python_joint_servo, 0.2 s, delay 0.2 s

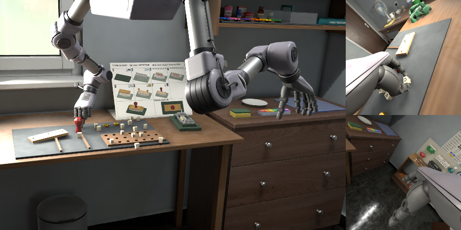R joints -19 28 129 16 -71 18, 385 -348 1072, 0 0 -100, 100 0 0, 96, tips 15 -12 123, 26 105 124, 5 106 125, -16 106 122, -40 102 103. L joints -23 41 73 63 -89 -160, 78 529 835, 0 0 -100, 77 63 0, 7, tips 15 -31 124, 22 -61 126, 5 -44 74, -11 -40 66, -27 -38 59. Torso joints 668. Base. Camera -688 -1052 1413, 61 74 -29, 78 -62 6
right.servo_j([-0.326, 0.489, 2.259, 0.284, -1.244, 0.320])
right.gripper.move(0.096)
right.move_thumb(0.015, -0.012, 0.123)
right.move_index(0.026, 0.105, 0.124)
right.move_middle(0.005, 0.106, 0.125)
right.move_ring(-0.016, 0.106, 0.122)
right.move_little(-0.040, 0.102, 0.103)
left.servo_j([-0.407, 0.714, 1.270, 1.097, -1.546, -2.785])
left.gripper.move(0.007)
left.move_thumb(0.015, -0.031, 0.124)
left.move_index(0.022, -0.061, 0.126)
left.move_middle(0.005, -0.044, 0.074)
left.move_ring(-0.011, -0.040, 0.066)
left.move_little(-0.027, -0.038, 0.059)
torso.move(0.668)
base.move(0.000, 0.000, 0.000)

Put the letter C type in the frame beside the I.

left.gripper.move(0.000)
left.move_thumb(0.016, -0.040, 0.121)
left.move_index(0.021, -0.052, 0.122)
left.move_middle(0.005, -0.044, 0.071)
left.move_ring(-0.011, -0.040, 0.063)
left.move_little(-0.027, -0.038, 0.056)
